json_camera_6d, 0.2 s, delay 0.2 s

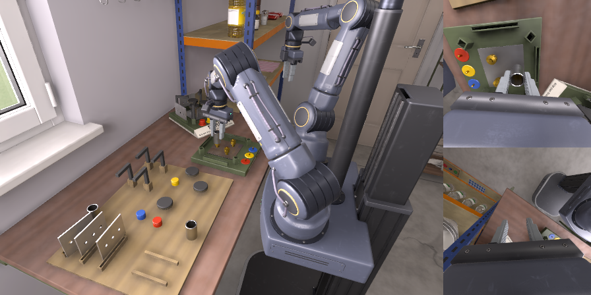R 295 -315 1178, -2 84 54, 29 52 -80, 40. L -17 -53 1067, -2 84 54, -83 -32 46, 30. Base. Camera 1482, 2 -84 -54
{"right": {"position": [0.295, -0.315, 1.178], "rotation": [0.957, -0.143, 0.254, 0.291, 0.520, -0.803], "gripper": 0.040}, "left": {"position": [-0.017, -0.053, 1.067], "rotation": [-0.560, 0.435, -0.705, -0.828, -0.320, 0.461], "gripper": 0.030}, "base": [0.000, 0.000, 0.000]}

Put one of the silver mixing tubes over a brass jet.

{"right": {"position": [0.295, -0.315, 1.178], "rotation": [0.957, -0.143, 0.254, 0.291, 0.520, -0.803], "gripper": 0.040}, "left": {"position": [-0.018, -0.035, 1.079], "rotation": [-0.561, 0.436, -0.704, -0.828, -0.320, 0.461], "gripper": 0.000}, "base": [0.000, 0.000, 0.000]}
